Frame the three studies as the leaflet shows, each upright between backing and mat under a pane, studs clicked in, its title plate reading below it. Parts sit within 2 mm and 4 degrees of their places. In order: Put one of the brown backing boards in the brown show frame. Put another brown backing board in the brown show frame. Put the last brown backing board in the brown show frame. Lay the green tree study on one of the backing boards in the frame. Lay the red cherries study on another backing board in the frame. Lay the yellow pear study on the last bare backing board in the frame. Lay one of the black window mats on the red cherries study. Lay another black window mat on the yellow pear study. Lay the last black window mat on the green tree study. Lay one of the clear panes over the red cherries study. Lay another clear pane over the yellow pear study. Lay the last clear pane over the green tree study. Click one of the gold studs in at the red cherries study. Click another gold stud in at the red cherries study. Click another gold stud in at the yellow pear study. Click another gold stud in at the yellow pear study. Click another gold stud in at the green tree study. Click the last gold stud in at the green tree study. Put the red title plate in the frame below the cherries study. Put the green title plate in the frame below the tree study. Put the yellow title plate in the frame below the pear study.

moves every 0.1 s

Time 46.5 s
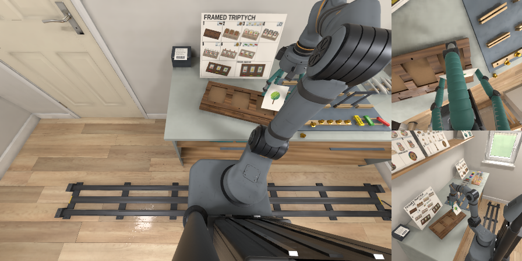C562 R594618367507600501597493522105e568538310

R487513500496501501500
R494508500
R498504500499500500500
hold
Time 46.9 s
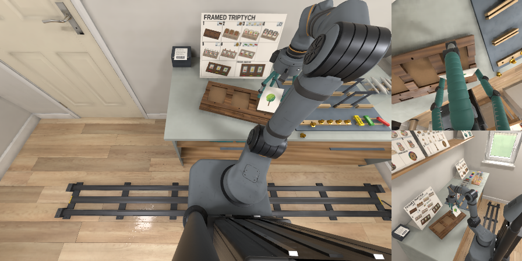C562 R592621367507600498598494521105e567538313

hold
hold
R500503500
R500506500
R500507499
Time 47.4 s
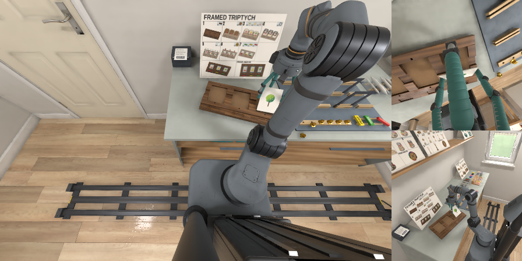C562 R592623367507600498598494521105e567538314

R500505500
R498503500
R497502501500500502500
R499505500501500504500
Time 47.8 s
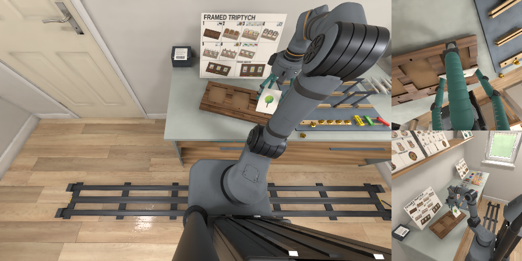C562 R591624367506600498598495521105e568538314

R501509500502501506500
R502512503502501505500
R501513506
R501514505
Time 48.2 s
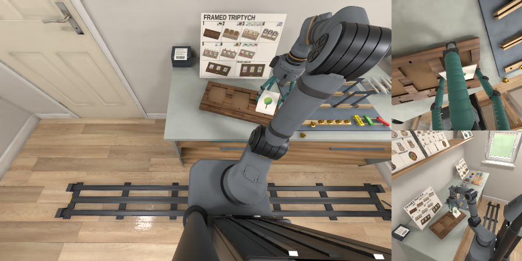C562 R592629368500600499598500521105e570539316

R500514504
R500512502
R500510502
R500507501
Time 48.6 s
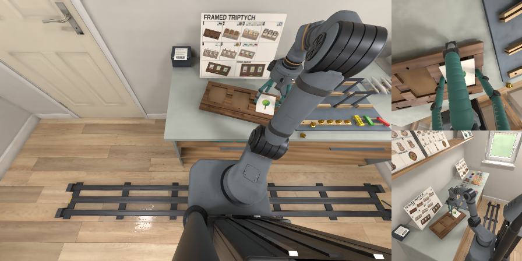C562 R593634369500600499598500521105e571540318

R500505500
R499503500
hold
hold
R499501500500500500514
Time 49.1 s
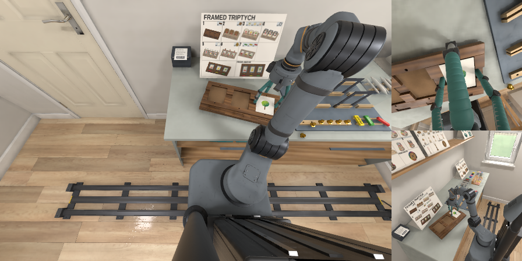C562 R593635369500600499598500521105e571540319

R499501500500500500508
hold
hold
hold
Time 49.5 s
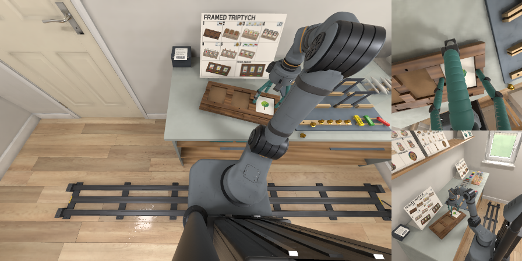C562 R592636369500600499598500521113e571540319

hold
R501497500
R501493500
R500489500
R501487500
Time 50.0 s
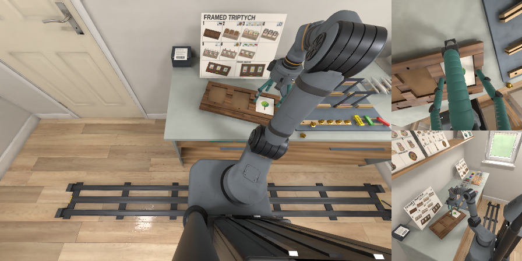C562 R593633369500600500598500521113e571540318

R510483500503499500500
R521479501507498500500
R532477502510497500500
R541478503513495500500
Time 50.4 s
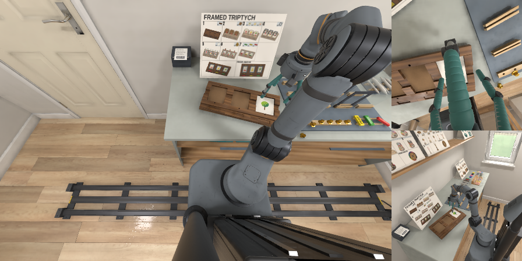C562 R601624370500600509597498524113e574539312

R545482503515495499500
R546483503516495498500
R544484503517495498500
R543486503517495498500
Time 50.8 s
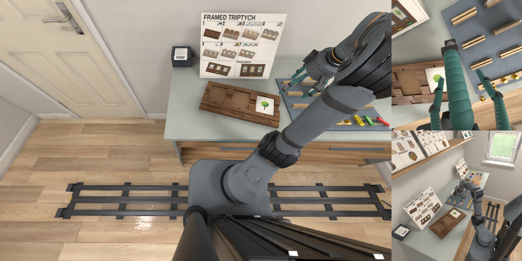C562 R620617371500595531595490530113e582538303

R543488503516495498500
R544489503517495497500
R544490504517495496500
R545490504517495496500
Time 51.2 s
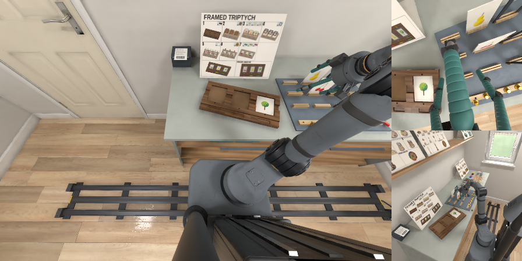C562 R639612372501585553592478534113e593540297

R544492506516496497500
R545494507516497497500
R539497507513497497500
R532500508510498497500
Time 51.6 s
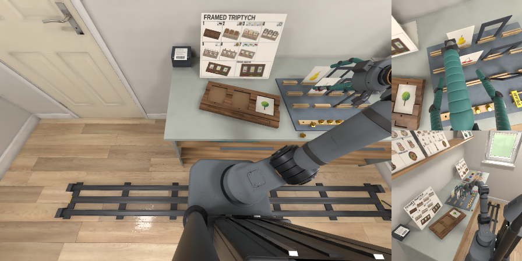C562 R657610374500572569588467534113e607544294

R522502510507499498500
R514504510505500498500
R506504507503500499500
R501503503502500500500
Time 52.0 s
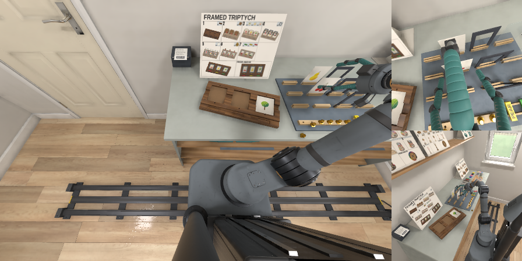C562 R664611378501567574587463532113e613548295

R500501501
hold
hold
R499506508
